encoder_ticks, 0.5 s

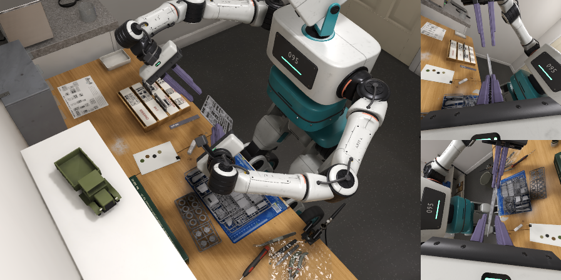R joints 104 17 -88 47 -39 112 -29, 472 -65 321, -51 46 -73, 78 -12 -62, 24. L joints 81 34 -67 66 -38 95 -34, 466 67 282, -45 -80 -40, -76 10 64, 3. Torso joints 288. Base. Camera 856 643 1127, -33 -52 -79, -86 51 2
3234,2245,1044,2583,1599,3320,1723,24,2966,2432,1283,2800,1618,3133,1661,3,288,0,0,2048

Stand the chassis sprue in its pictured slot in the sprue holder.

3227,2249,1047,2608,1603,3298,1738,24,2974,2420,1284,2796,1613,3138,1653,0,288,0,0,2048
